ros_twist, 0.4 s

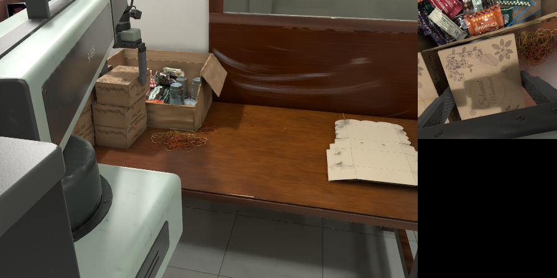R 837 267 195, 0 0 -100, -4 -100 0, 110. Camera -237 -256 592, 86 21 -46, 24 -97 0

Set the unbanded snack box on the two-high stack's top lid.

twist: {linear: {x: -0.001, y: -0.001, z: 0.104}, angular: {x: 0.00, y: 0.00, z: 0.00}}
gripper: {position: 0.110}
